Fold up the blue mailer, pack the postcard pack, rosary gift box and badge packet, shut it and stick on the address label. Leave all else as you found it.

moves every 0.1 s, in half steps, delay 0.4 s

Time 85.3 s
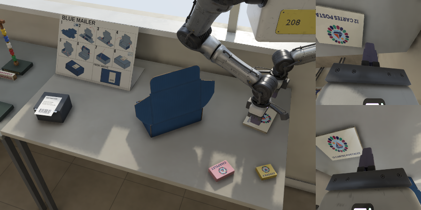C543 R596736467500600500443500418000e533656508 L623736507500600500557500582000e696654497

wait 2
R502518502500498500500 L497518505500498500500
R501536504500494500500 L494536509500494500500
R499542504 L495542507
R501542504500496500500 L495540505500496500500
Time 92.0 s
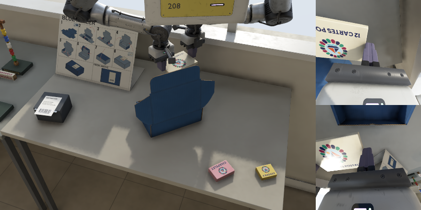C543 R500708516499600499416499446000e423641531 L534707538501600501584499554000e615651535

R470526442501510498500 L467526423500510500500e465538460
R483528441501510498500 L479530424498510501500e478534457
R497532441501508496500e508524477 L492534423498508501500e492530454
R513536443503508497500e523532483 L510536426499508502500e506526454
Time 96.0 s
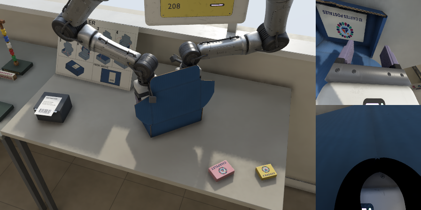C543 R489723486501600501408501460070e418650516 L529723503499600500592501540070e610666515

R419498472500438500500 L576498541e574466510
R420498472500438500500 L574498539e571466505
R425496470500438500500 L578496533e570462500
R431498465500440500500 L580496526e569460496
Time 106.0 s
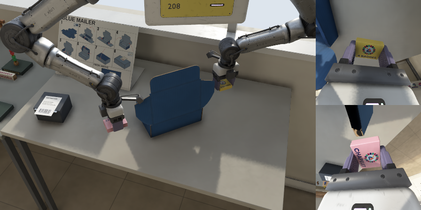C543 R457723462501600499541499409054e390633476 L564724514499600499592501539059e642650514

R590504551 L416502465e422540498
R595504540 L418502457e422538491
R596502534 L420502458e422534489
R598502535 L420502460e421532487
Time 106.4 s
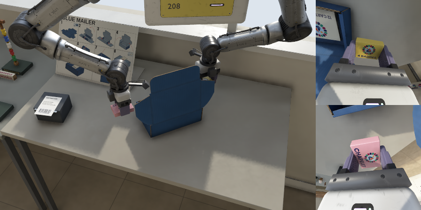C543 R467724480500600499540499409054e395640486 L546724514500600500592500540059e625658519

R593502533 L426502461e426528484
R557500519 L453502475
hold
hold
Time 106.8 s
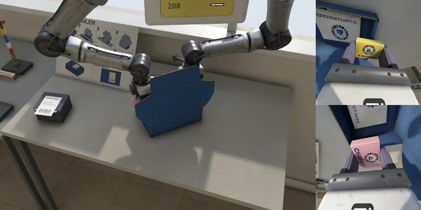C543 R489724488500600499540499409054e411654494 L528724505500600500592500540059e608666516

hold
R500500500
hold
hold
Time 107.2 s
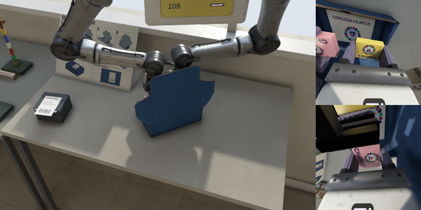C543 R496724491500600500540499409054e417658497 L522725502499600500592501540059e602668515

R501534496
R502570492
R504584493
R501580496 L500504500
R498560499 L501534496
R500536500 L502564492
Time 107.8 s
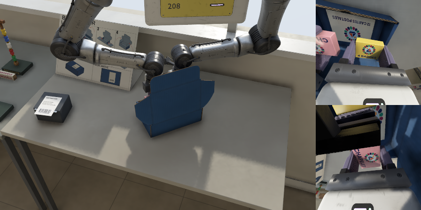C543 R496730490500600499540499409054e419660496 L522725502499600500592501540059e602668515

R500520500 L502582494
R500510500 L501582498e483512477
R500504500 L499560502500500500500e487510480
L500536500
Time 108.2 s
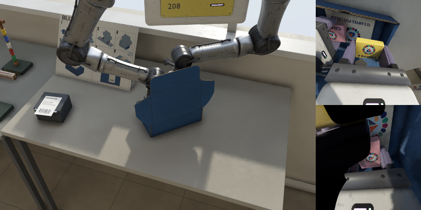C543 R496745490500600500540500408054e423663494 L522730502500600500592500540059e601669513

L500520500
L500512500
hold
hold
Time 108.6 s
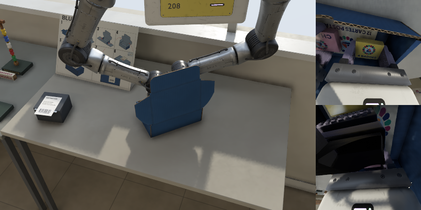C543 R496747490500600500540499408054e424663494 L522745501500600500592500540059e598671510

hold
R498500499500500500512 L502500501500500500512
hold
R500500500 L500500500
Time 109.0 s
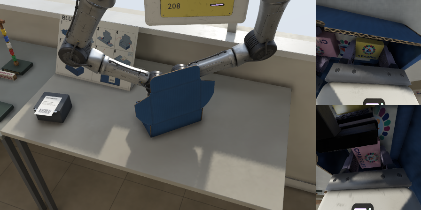C543 R496747490500600500540499408054e424663494 L522747501500600500592500540059e598671509

hold
hold
hold
hold
hold
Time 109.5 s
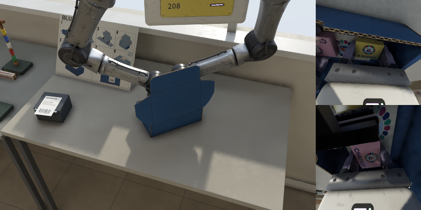C543 R496747490500600500540499408060e424663494 L522747501499600500592500540068e598671509

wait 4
R500488500 L500486500
R500462500 L500462500
R499440502 L499442502
R499428504 L499430504e515492514
R497424505 L497422505e512492516
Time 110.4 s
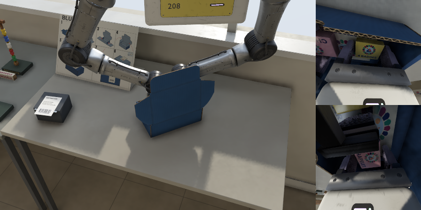C543 R496746490500600500540499408066e423663494 L522746501500600500592500540071e598671510

R498422506 L497422505e507490519
R498440506 L498440506e504492516
R499472504 L499472502
hold
